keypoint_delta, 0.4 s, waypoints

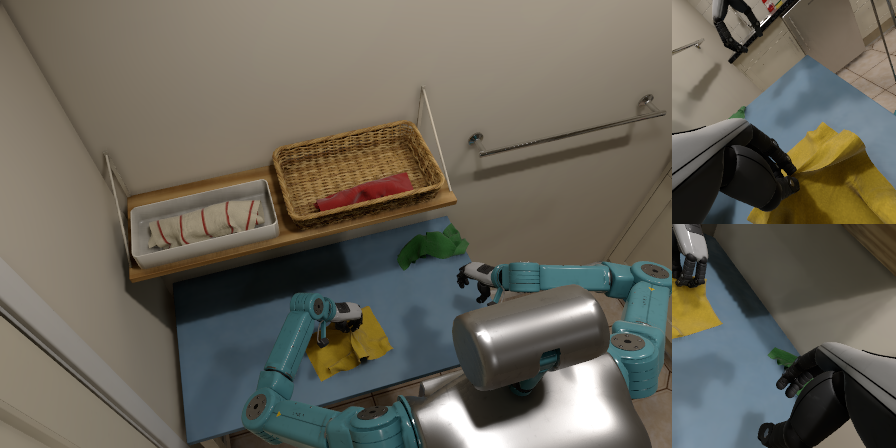R 326 1203 694, 0 100 0, -57 0 82, 44, tips 15 17 124, 21 76 125, 4 77 125. L -9 1307 641, 0 100 0, -89 0 -45, 0, tips 16 -42 122, 22 -57 124, 3 -56 124. Base. Camera 1386, -3 79 61, 100 3 0

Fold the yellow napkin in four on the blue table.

R500500500503500496497500504t500500500i500500500m500500500 L500478500t503470483i498522490m501509495 B500500500
